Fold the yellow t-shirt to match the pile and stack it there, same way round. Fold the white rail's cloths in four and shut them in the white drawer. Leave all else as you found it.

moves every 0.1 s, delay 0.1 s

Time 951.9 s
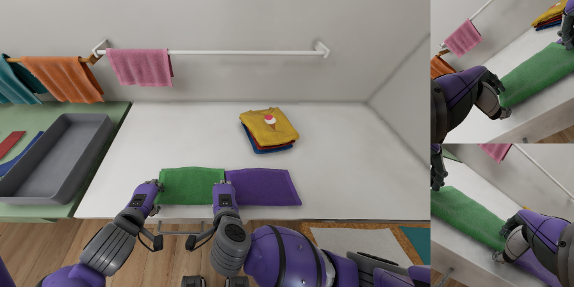C552 R503628293499597525499475597037t515522624i521573625m504575625r487574621e577599241 L454628293500597526500526403033t515474623i521428625m504425624r488426622e415588191 E500552

R500484502505500500500t500498500i500501500m500499500e499499503 L500483502505500500500t500506502i500499501m500501501
R501485504505500500500i500501500e499499503 L500484504505500500500
R501485508505500500500e500498506 L502485509505500500500
R503486513505500499500 L503486515505500500500t500503500i500499500
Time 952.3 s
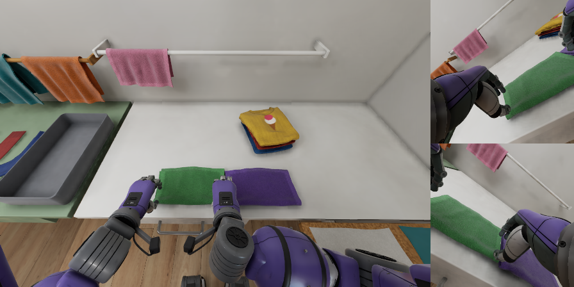C552 R503621295500594533500467594037t515521624i521573625m504573625r487574621e578598243 L454621295500594534500534406036t515478625i521427626m504427625r488426622e415588191 E500552

R504485519505500500500 L504485521506500500500
R504485523506500500500 L505484524506500500500
R505485526506500500500 L505484526506500500500
R506485527506500500500 L505484528506500500500e503512526
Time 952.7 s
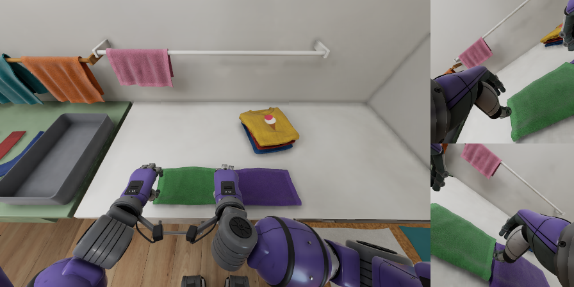C552 R504615303500592540499460592037t515521624i521573625m504573625r487574621e579597248 L456615303500591541500541409038t515480624i521427625m504427625r488426622e418593199 E500552

R505483526506500500500 L505483527506500500500e503511527
R505482525507500500500 L506480525506500500500
R505480524507500500500e504493515 L506479523505500500500
R506479523507500500500e505491515 L506477523505500500500
